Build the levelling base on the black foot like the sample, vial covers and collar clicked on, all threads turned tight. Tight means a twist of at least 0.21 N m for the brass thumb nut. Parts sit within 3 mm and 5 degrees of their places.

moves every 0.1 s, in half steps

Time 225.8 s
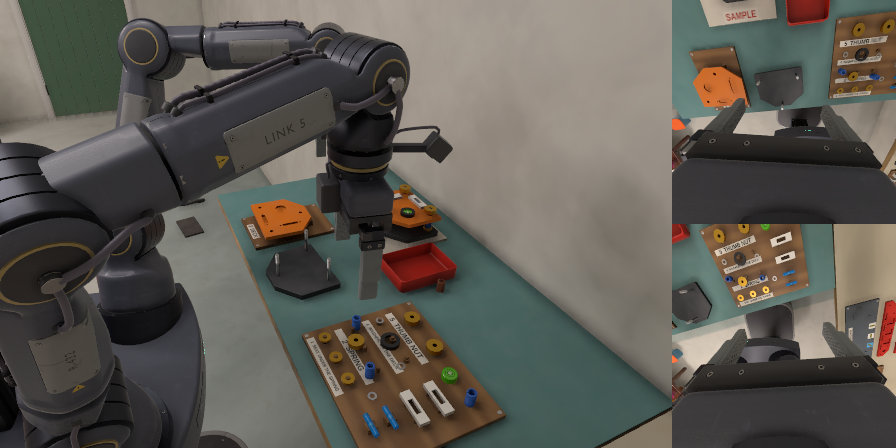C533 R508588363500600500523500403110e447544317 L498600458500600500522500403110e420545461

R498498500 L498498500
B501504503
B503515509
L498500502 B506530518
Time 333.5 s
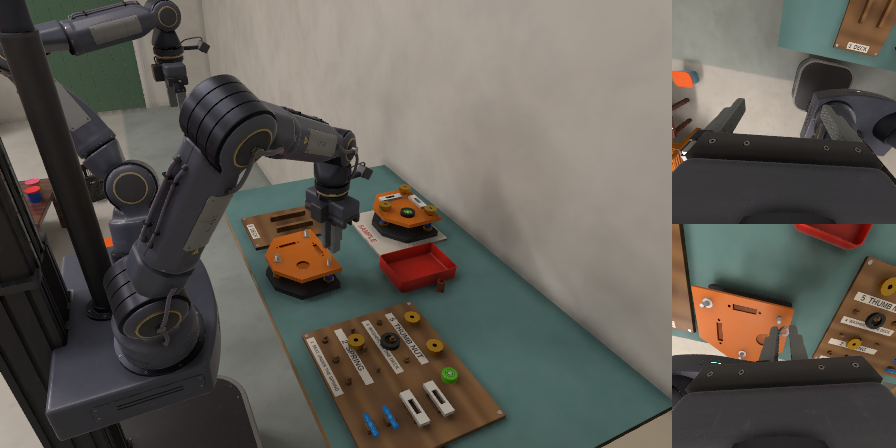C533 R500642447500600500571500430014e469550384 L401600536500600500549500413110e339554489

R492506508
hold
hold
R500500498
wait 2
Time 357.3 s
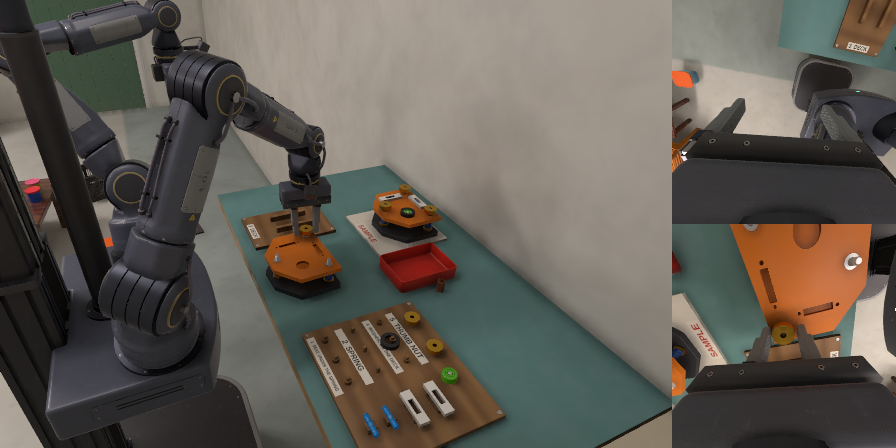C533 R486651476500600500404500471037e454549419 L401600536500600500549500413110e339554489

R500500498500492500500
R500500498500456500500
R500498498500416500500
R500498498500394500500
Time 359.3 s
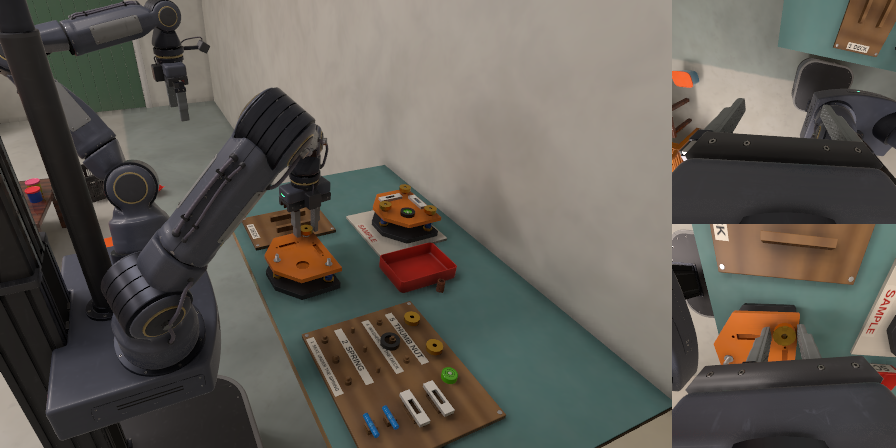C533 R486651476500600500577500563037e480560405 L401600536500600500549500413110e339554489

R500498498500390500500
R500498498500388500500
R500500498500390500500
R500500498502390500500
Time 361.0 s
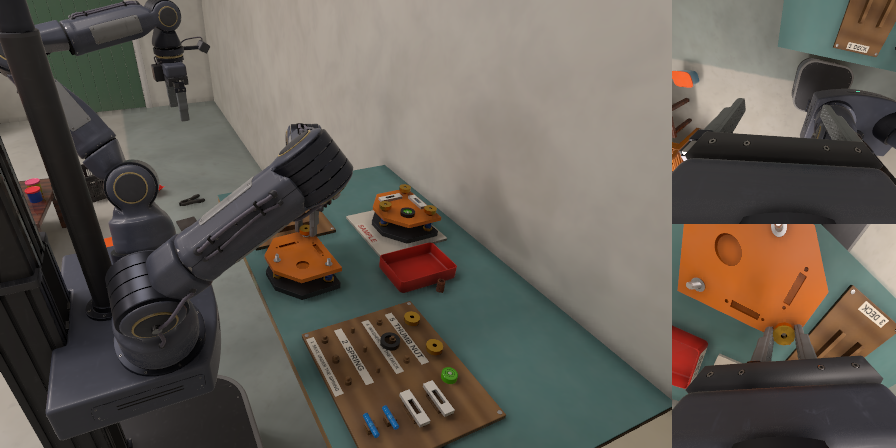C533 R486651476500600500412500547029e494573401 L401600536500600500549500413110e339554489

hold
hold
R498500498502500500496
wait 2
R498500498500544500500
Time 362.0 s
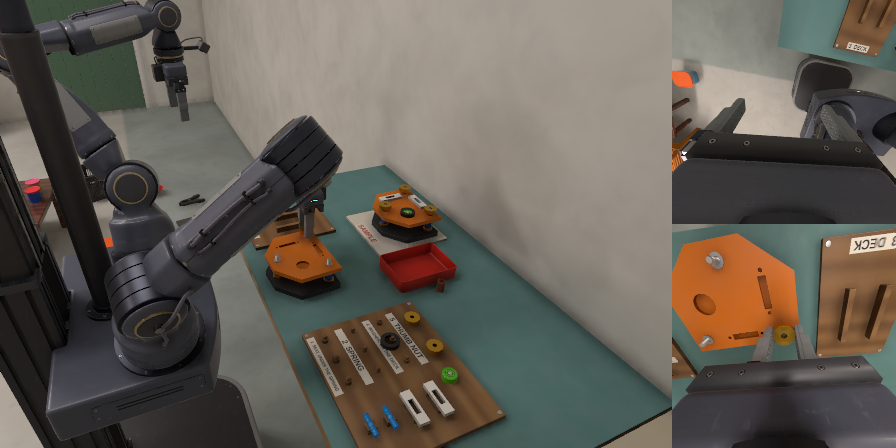C533 R486651476500600500471500596029e490568402 L401600536500600500549500413110e339554489

R498500498500612500500
R498500498500610500500
R498500498500612500500
R498498498500610500500
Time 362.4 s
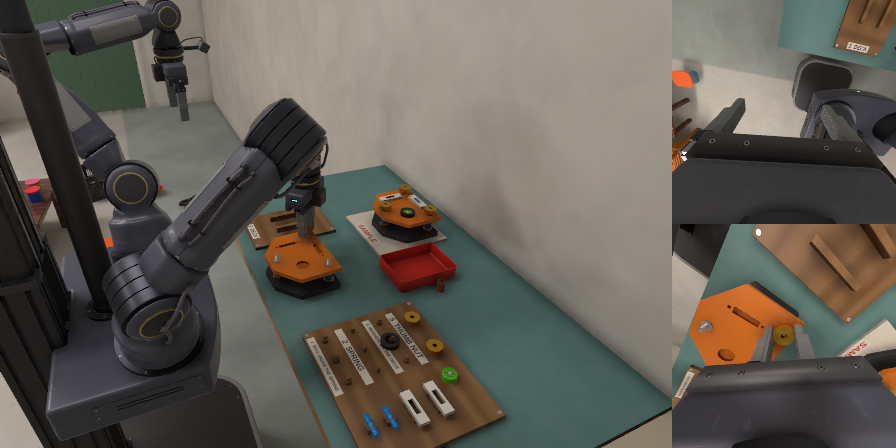C533 R486651476500600500546500589029e484563403 L401600536500600500549500413110e339554489

R498498498500608500500
R498498498500612500500
R498498498500612500500
R498498498500612500500e478486511
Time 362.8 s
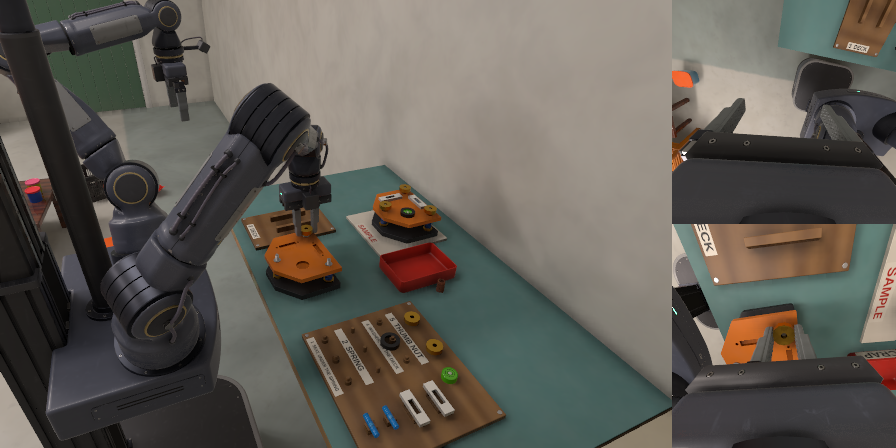C533 R486652476500600500595500530029e478558406 L401600536500600500549500413110e339554489

R498498498500612500500
R498498498500612500500
R498498498500612500500
R498498498500612500500
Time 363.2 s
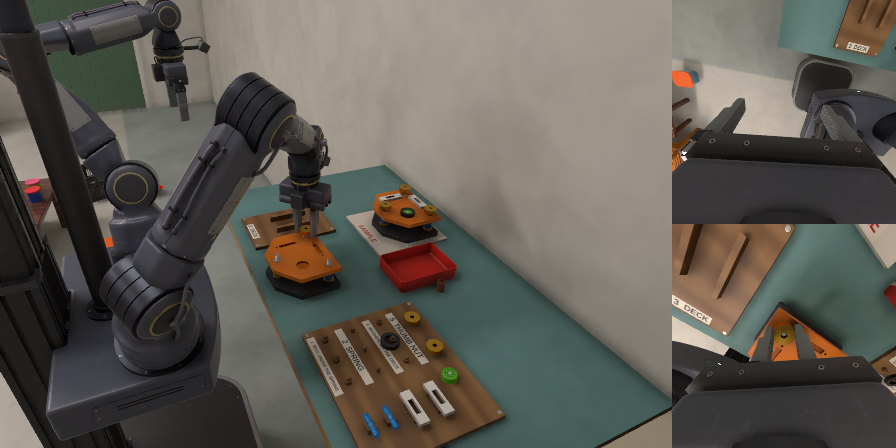C533 R486652476500600500588500453029e473555408 L401600536500600500549500413110e339554489

R498498498500610500500
R498498498500610500500
R498498498500612500500
R498498498500610500500
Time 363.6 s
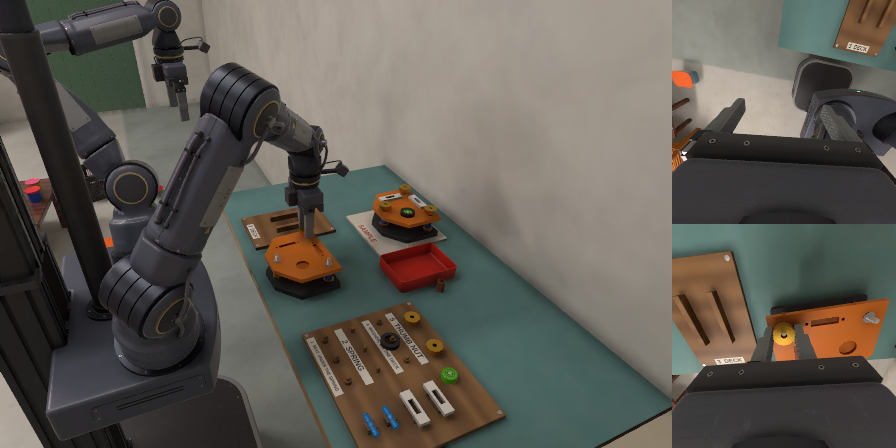C533 R486652476500600500530500405029e467553411 L401600536500600500549500413110e339554489

R498498498500612500500
R498498498500612500500
R498498498500610500500
R498498498500610500500
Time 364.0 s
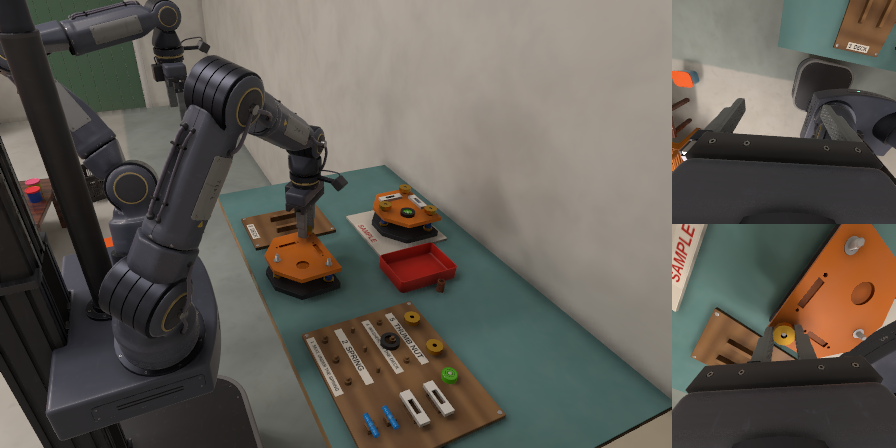C533 R486652476500600500454500411029e461551415 L401600536500600500549500413110e339554489

R498498498500612500500
R498498498500612500500e473494515
R498498498500604500510
R498498498500568500508
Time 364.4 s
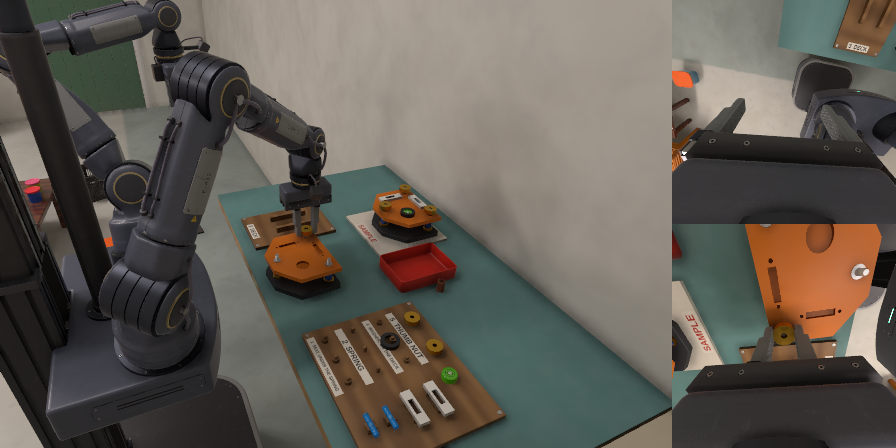C533 R486652476500600500406500466029e455550418 L401600536500600500549500413110e339554489

R498498498500526500500
hold
R500498498500492500500
R500498498500456500500
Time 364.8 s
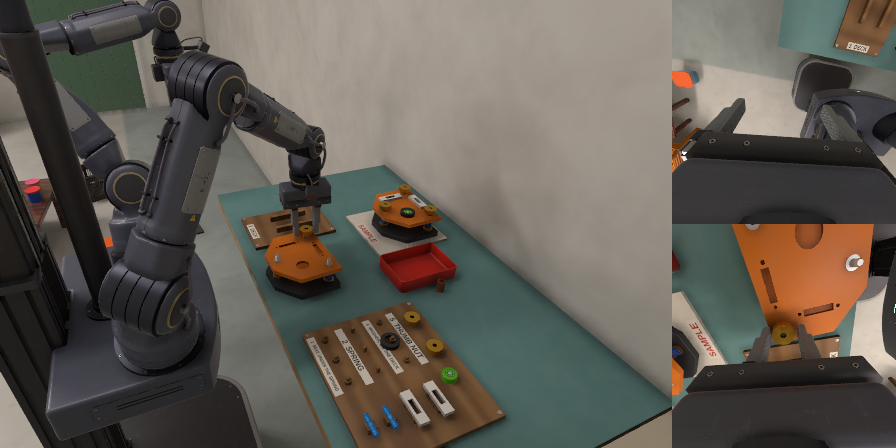C533 R486652476500600500406500467037e455549419 L401600536500600500549500413110e339554489

R500498498500416500500
R500498498500392500500
R500498498500390500500
R500500498500388500500
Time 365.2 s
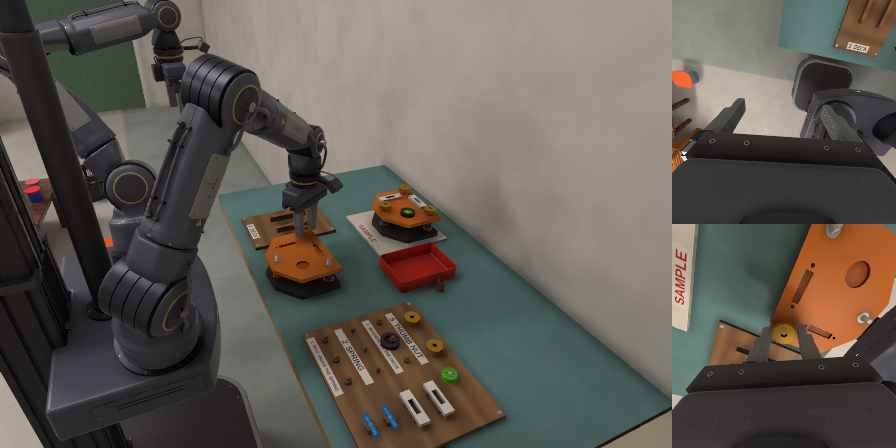C533 R486651476500600499452499412037e460550416 L401600536500600500549500413110e339554489

R500500498502388500500
R500500498502388500500
R500498498500390500500
R498498498500390500500
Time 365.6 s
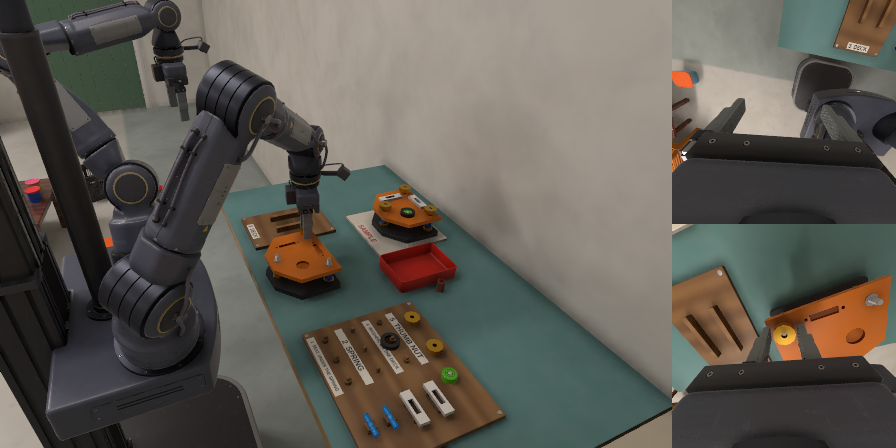C533 R486651476500600500529500404037e466552412 L401600536500600500549500413110e339554489

R498498498500390500500
R498500496500390500500
R498500498500388500500
R500500498500388500500e535518483
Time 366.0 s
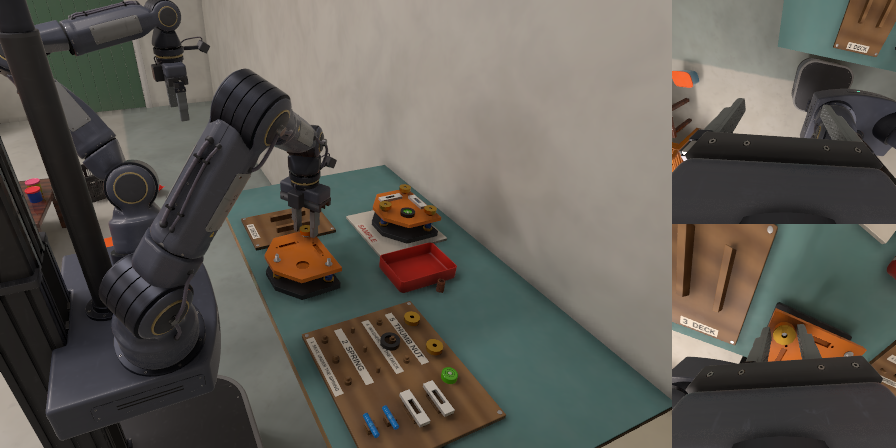C533 R486651476500600500588500452037e471554409 L401600536500600500549500413110e339554489

R500498498500390500500
R500498498500388500500
R498498498500390500500
R498500498500390500500
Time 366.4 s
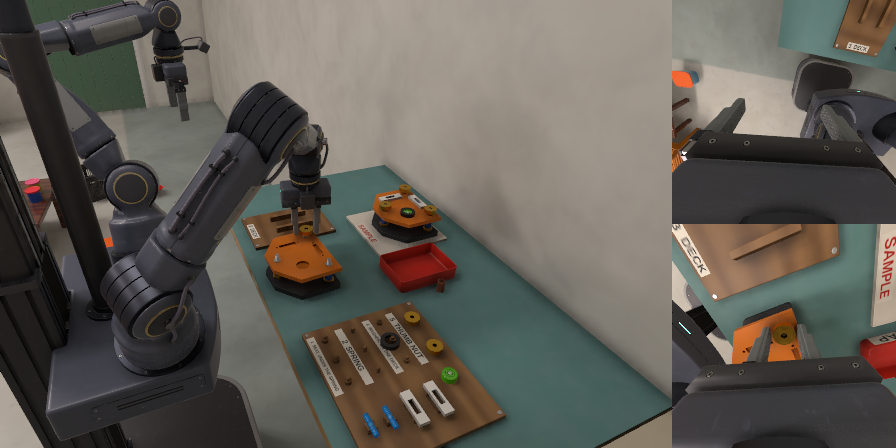C533 R486651476500600500596500529037e478558406 L401600536500600500549500413110e339554489

R498500498500388500500
R500500498500390500500
R500498498500390500500
R500498498500390500500
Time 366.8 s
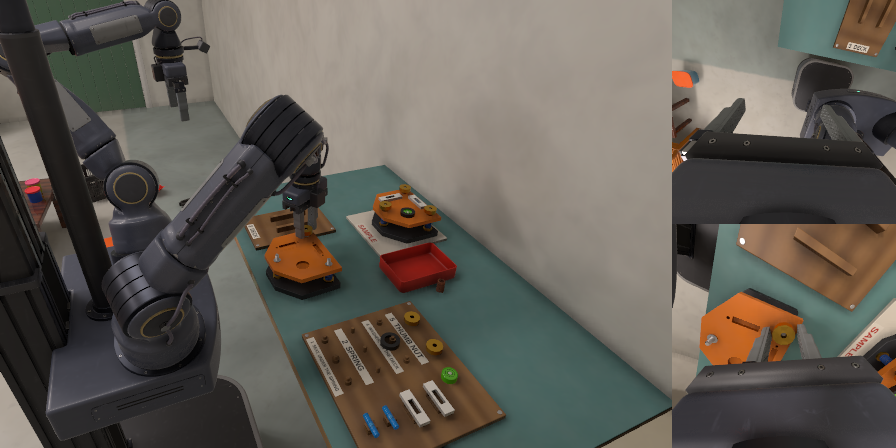C533 R486651476500600500547500588037e483562404 L401600536500600500549500413110e339554489

R498500498502388500500
R498500498502390500500
R498500498500388500500e530528491
R498498498500390500500
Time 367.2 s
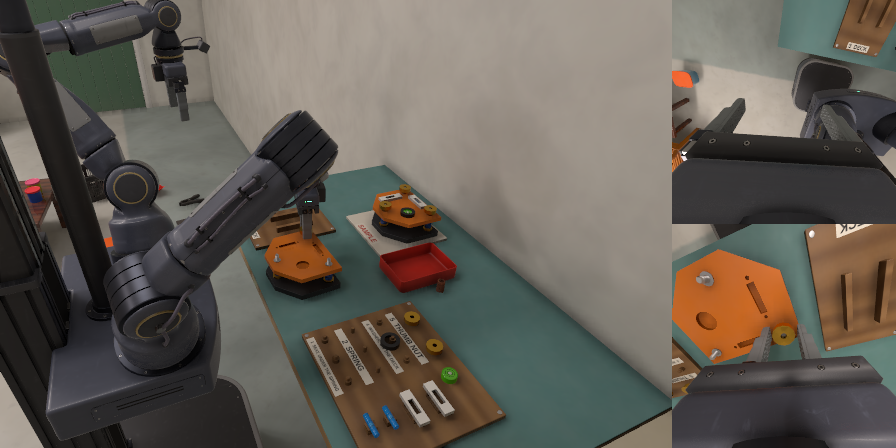C533 R486652476500600500471500596037e488567402 L401600536500600500549500413110e339554489

R500498498500388500500
R500498498500388500500
R500500498500396500500
R498500498500432500500
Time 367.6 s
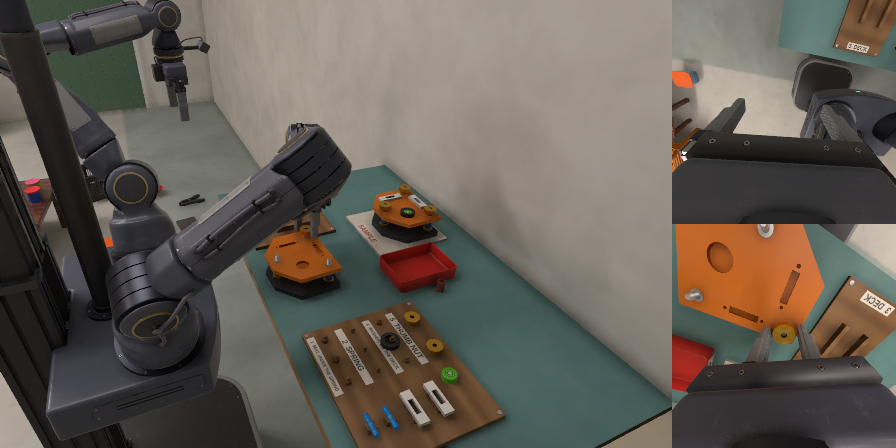C533 R486652476500600500414500551037e493572401 L401600536500600500549500413110e339554489

hold
R498498498
R498498498500500500489
hold
hold
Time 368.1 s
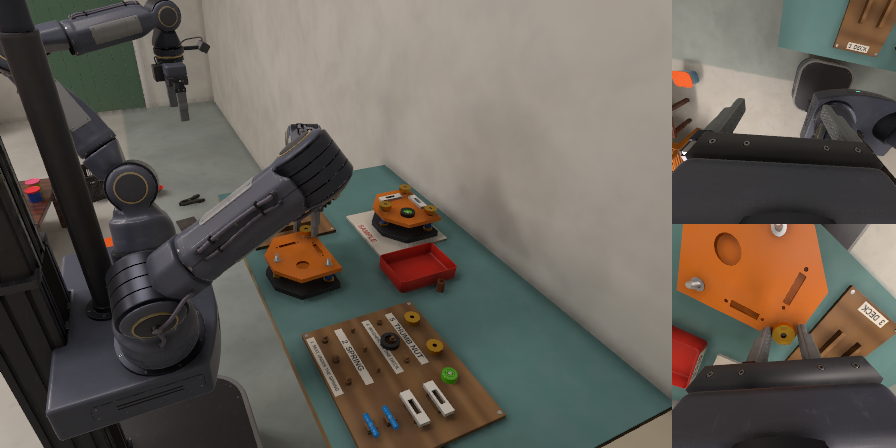C533 R486651476500600500411500547037e494573401 L401600536500600500549500413110e339554489

hold
hold
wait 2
R498500498502500500496
hold
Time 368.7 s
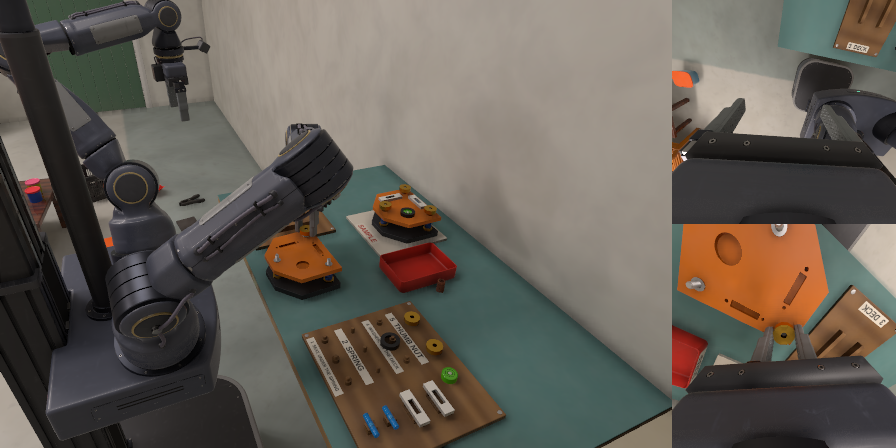C533 R486651476500600500412500547029e494573401 L401600536500600500549500413110e339554489

hold
R498500498500544500500
R498500498500588500500e486484504
R498500498500610500500
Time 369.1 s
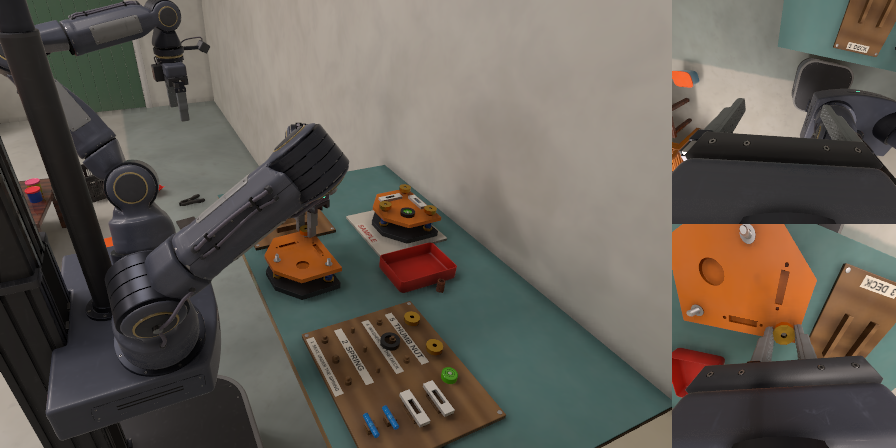C533 R486651476500600500436500577029e492571401 L401600536500600500549500413110e339554489

R498500498500612500500
R498498498500610500500
R498498498500612500500
R498498498500610500500
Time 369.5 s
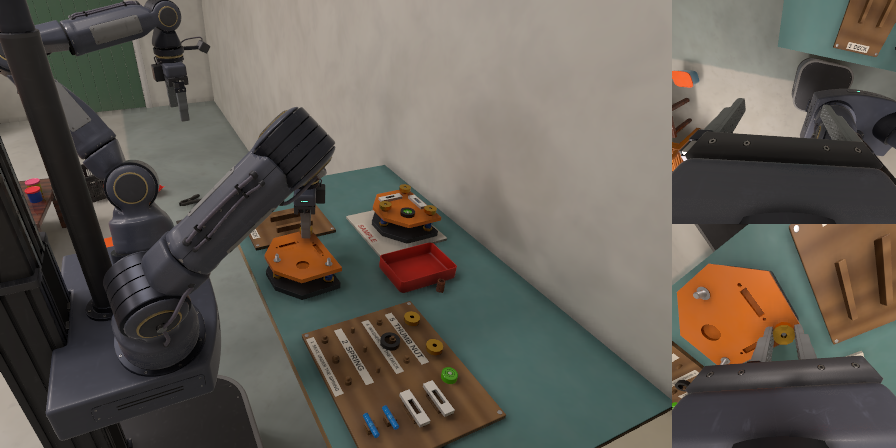C533 R486651476500600500508500600029e487565402 L401600536500600500549500413110e339554489

R498498498500612500500
R498498498500612500500
R498498498500612500500
R498498498500610500500
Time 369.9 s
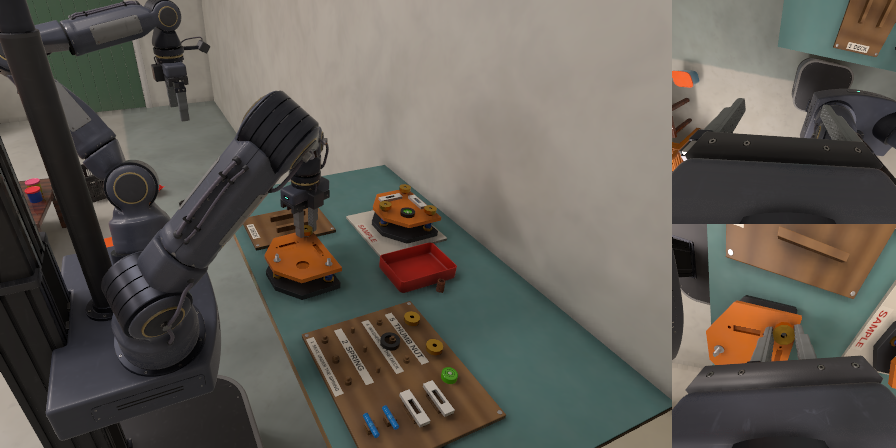C533 R486652476500600500577500564029e481560404 L401600536500600500549500413110e339554489

R498498498500610500500e478484511
R498498498500610500500
R498498498500610500500
R498498498500610500500
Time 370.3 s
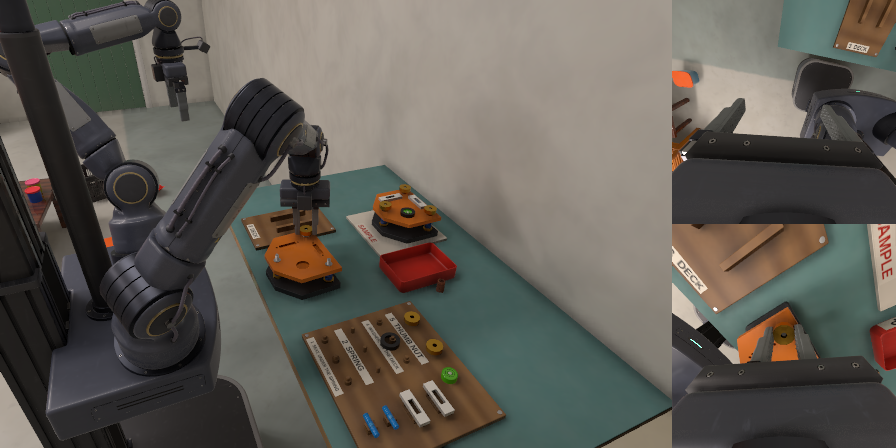C533 R486652476500600500600500491029e476557407 L401600536500600500549500413110e339554489

R498498498500610500500
R498498498500612500500
R498498498500612500500
R498498498500610500500
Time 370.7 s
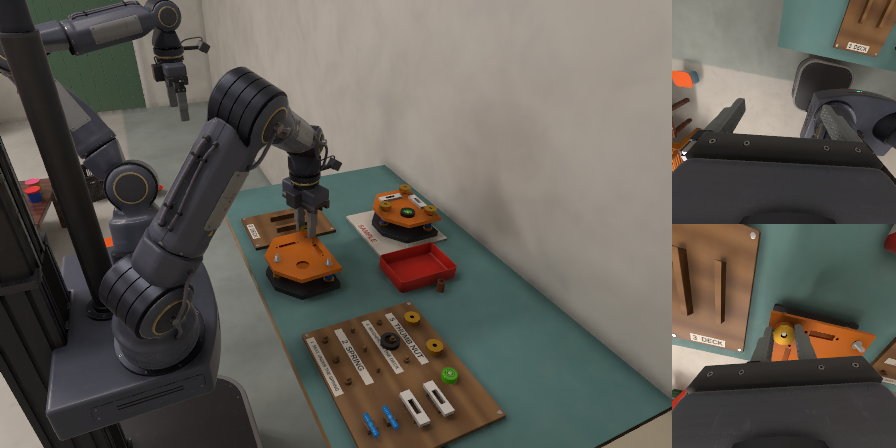C533 R486652476500600500564500423029e470554410 L401600536500600500549500413110e339554489

R498498498500610500500
R498498498500612500500
R498498498500612500500
R498498498500610500500
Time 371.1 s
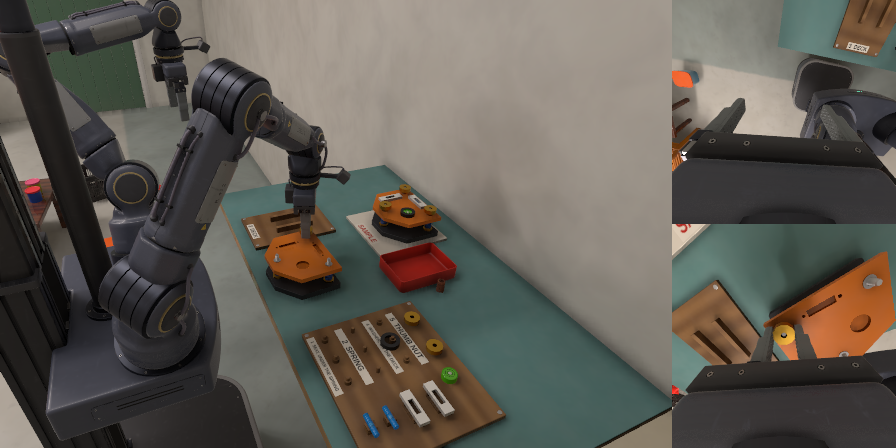C533 R486652476500600500491500400029e464551413 L401600536500600500549500413110e339554489

R498498498500610500500e478494513
R498498498500612500500
R498498498500612500500
R498498498500612500500
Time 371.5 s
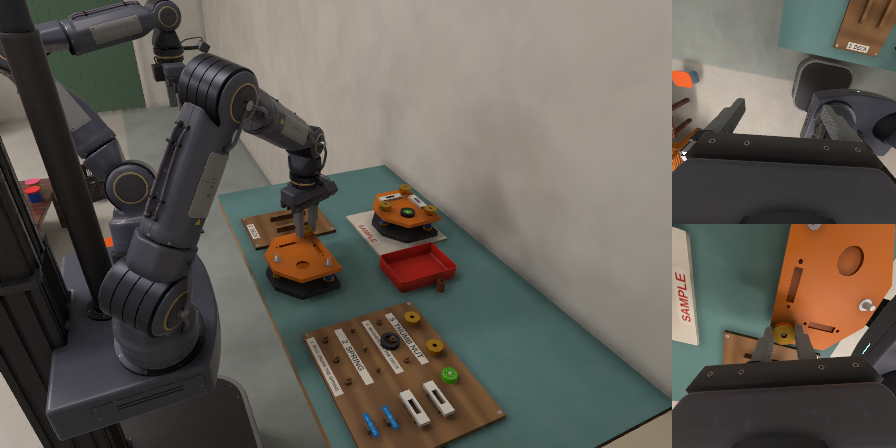C533 R486652476500600500423500436029e459550416 L401600536500600500549500413110e339554489

R498496498500606500510
R498496498500568500508
hold
hold
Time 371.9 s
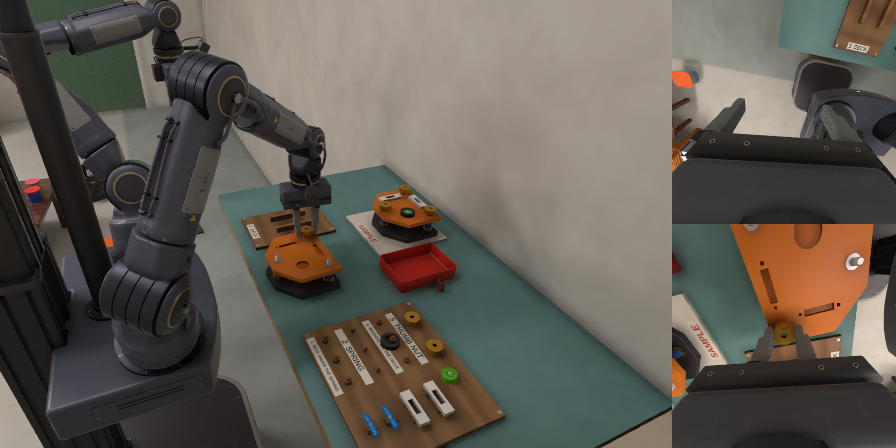C533 R486652476500600500404500471029e455549419 L401600536500600500549500413110e339554489

hold
hold
hold
R500500498
R500500498500494500500
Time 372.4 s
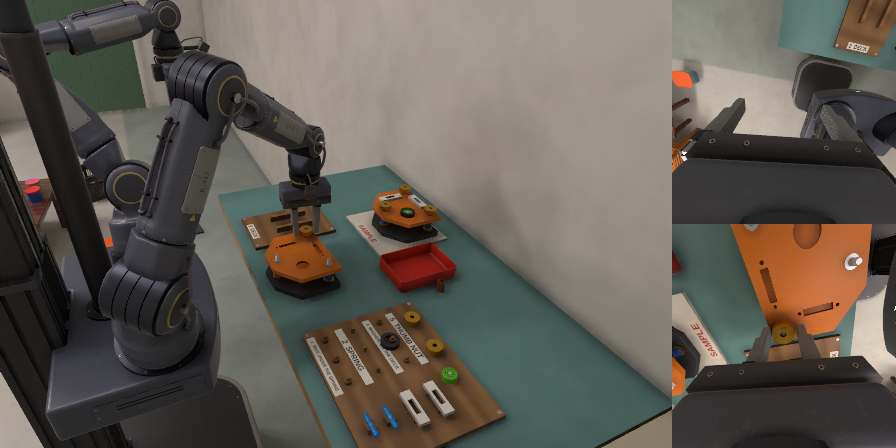C533 R486651476500600500404500470037e455549419 L401600536500600500549500413110e339554489

R500500498500456500500
R500498498500416500500
R500498498500394500500
R500500498500390500500
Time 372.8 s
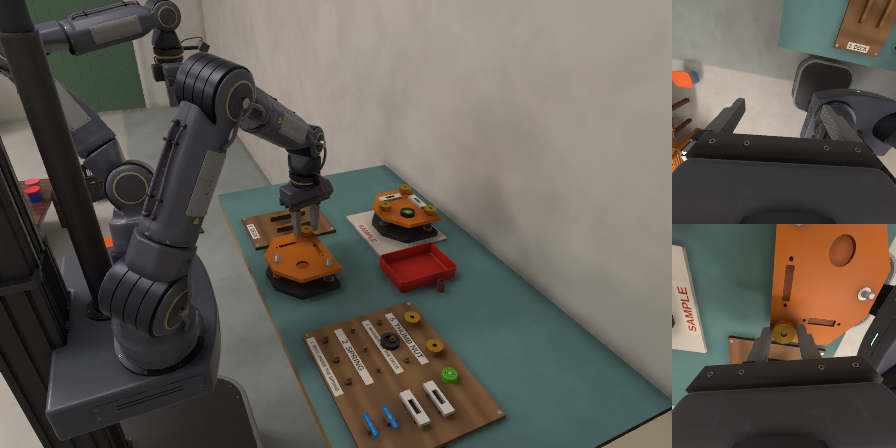C533 R486651476500600500429500430037e458550416 L401600536500600500549500413110e339554489

R500500496500388500500
R500500496500390500500
R498498498500390500500
R498498498500388500500
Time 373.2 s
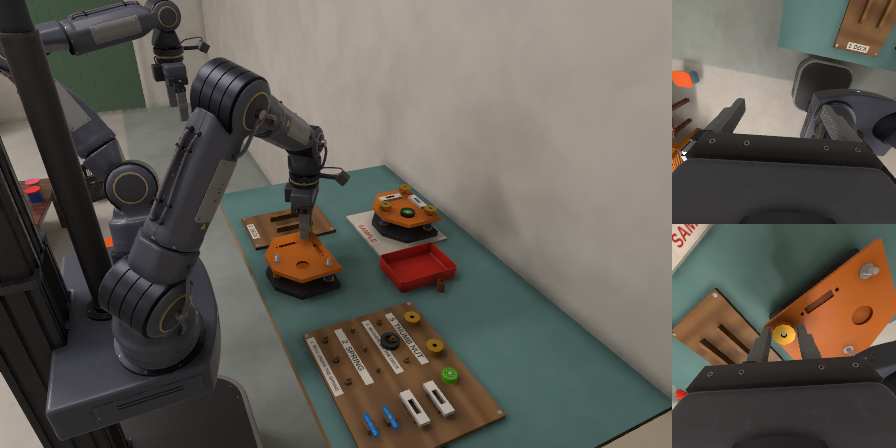C533 R486652476500600500499500400037e464551413 L401600536500600500549500413110e339554489

R500498498500388500500
R500500498500390500500
R498500498500388500500
R498500498500390500500e535516483
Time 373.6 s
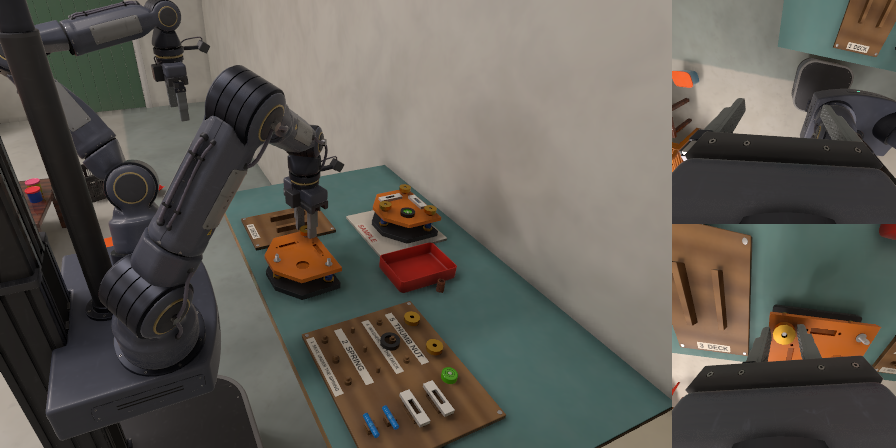C533 R486651476500600500571500429037e470554410 L401600536500600500549500413110e339554489

R500498498500390500500
R500500498500390500500
R498498498500388500500
R498500498500390500500
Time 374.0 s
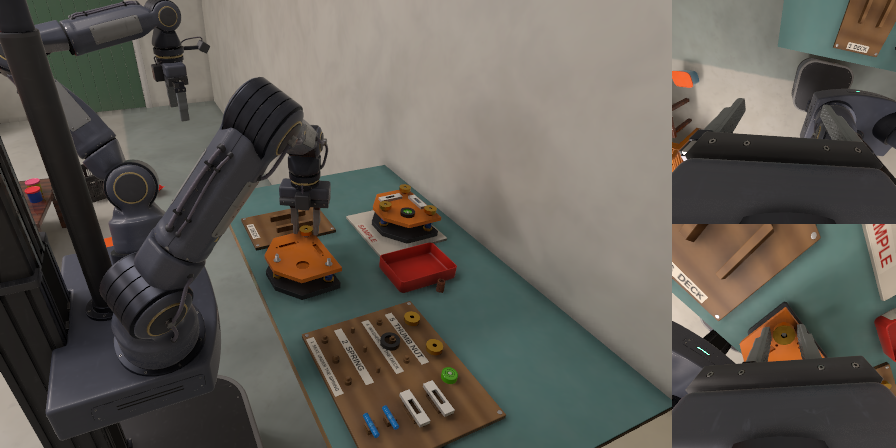C533 R486651476500600500600500500037e477557407 L401600536500600500549500413110e339554489

R500498498500390500500
R500500498500390500500
R500498498500390500500
R498498498500390500500
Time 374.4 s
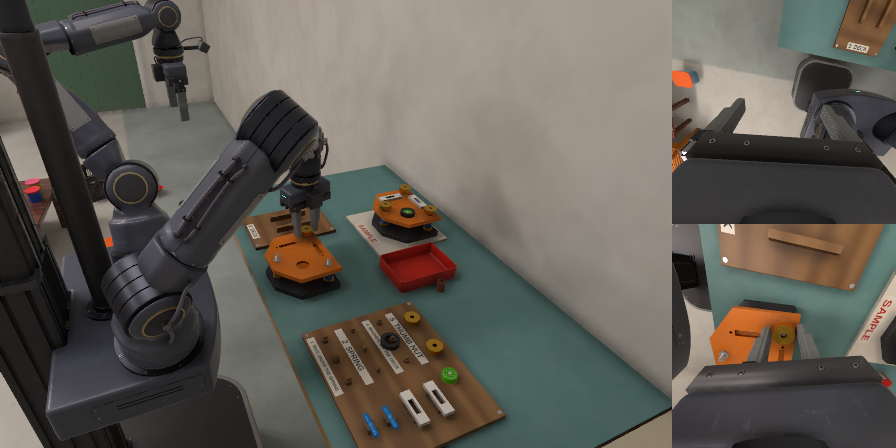C533 R486651476500600500571500570037e482561404 L401600536500600500549500413110e339554489

R498498498500388500500
R498500498500388500500
R500500498500388500500e530528489
R500500498500388500500
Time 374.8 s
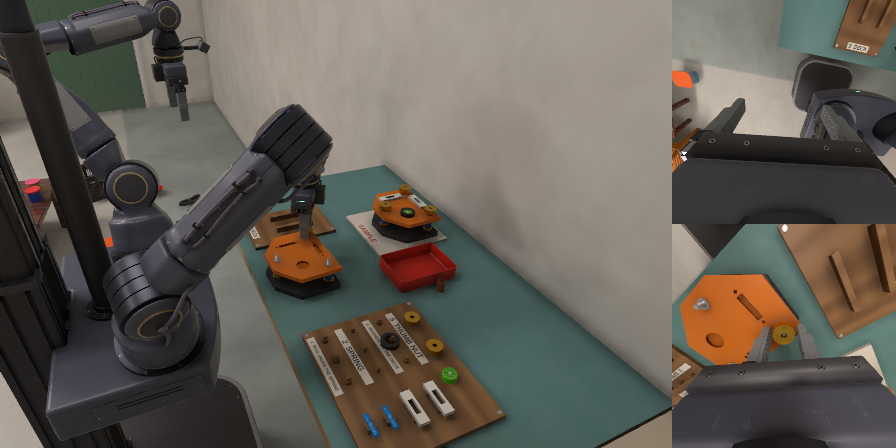C533 R486651476500600500501500600037e487565403 L401600536500600500549500413110e339554489

R500500498500388500500
R498498498502388500500
R498498498502388500500
R498498498500394500500
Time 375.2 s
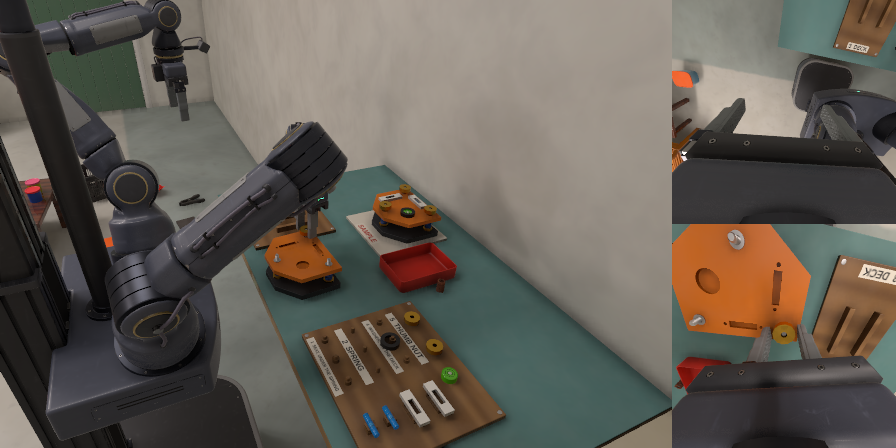C533 R486651476500600500430500571037e492571401 L401600536500600500549500413110e339554489

R498500498500432500500
R498500498500474500500
R500500498500496500500
R500498498500500500482
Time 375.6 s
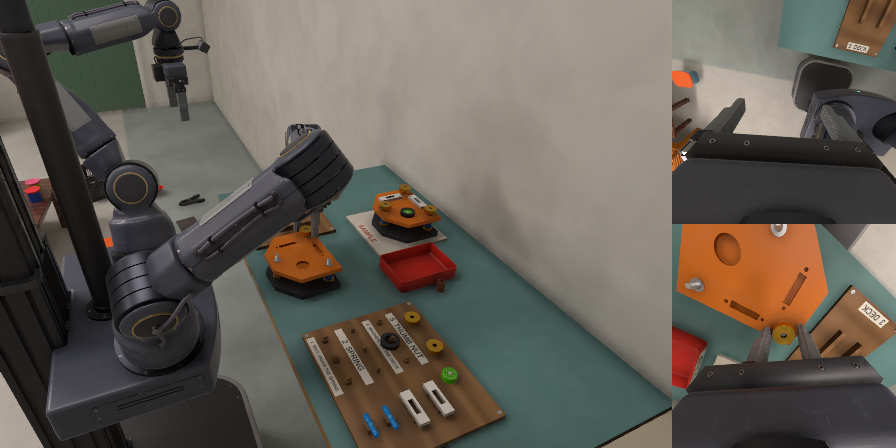C533 R486652476500600500412500547037e494573401 L401600536500600500549500413110e339554489

hold
R498498498
hold
hold
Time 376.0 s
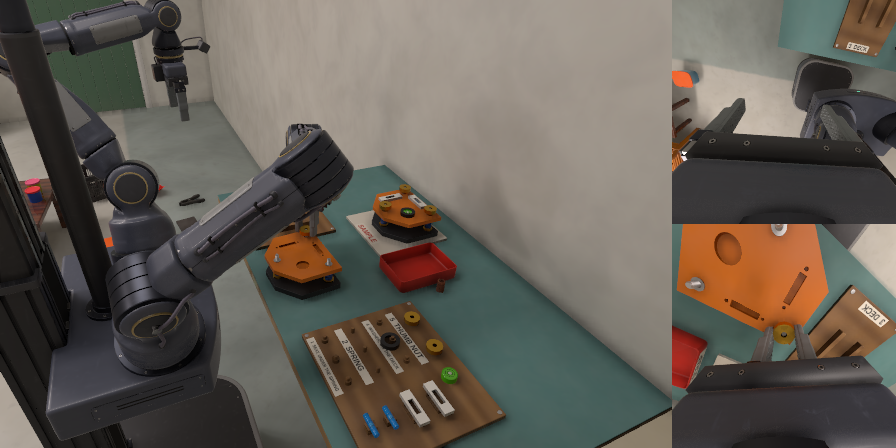C533 R486651476500600500412500547029e494573401 L401600536500600500549500413110e339554489

hold
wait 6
R496500498500544500500
R496500498500588500500e486482506
R496500498500612500500
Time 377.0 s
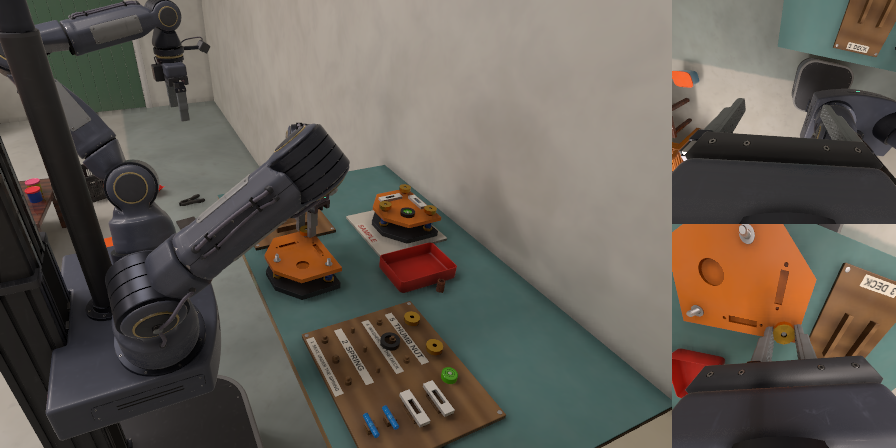C533 R486651476500600500436500577029e493571401 L401600536500600500549500413110e339554489

R496500498500610500500
R496500500500610500500
R496500500500612500500
R496500500500614500500
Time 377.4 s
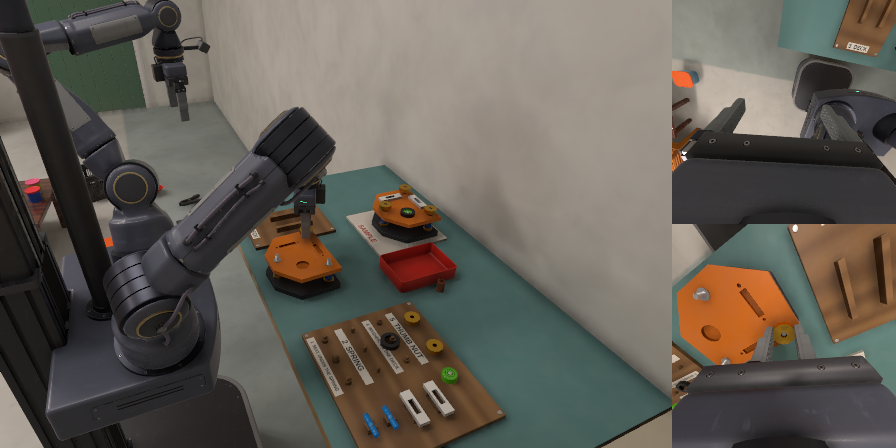C533 R486651476500600500510500600029e487565402 L401600536500600500549500413110e339554489

R496498500500610500500
R496498500500610500500e476482511
R496498500500610500500
R496498500500610500500
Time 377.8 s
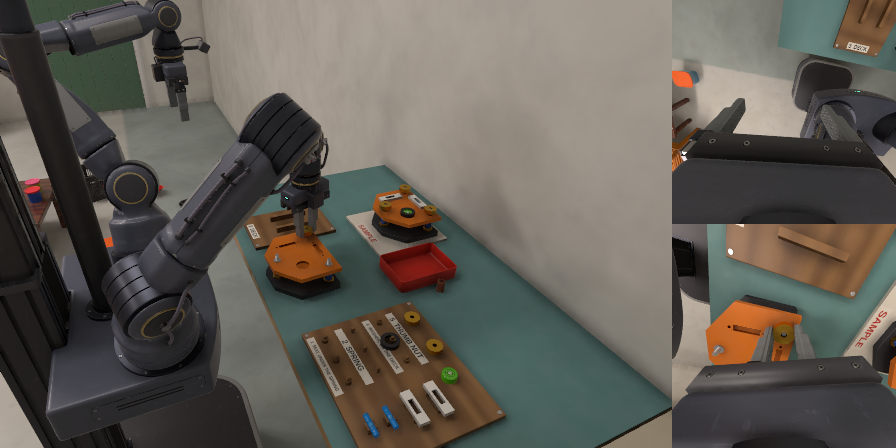C533 R486652476500600500577500564029e482561404 L401600536500600500549500413110e339554489

R496498500500614500500
R496498500500610500500
R496498500500612500500
R496498500500610500500
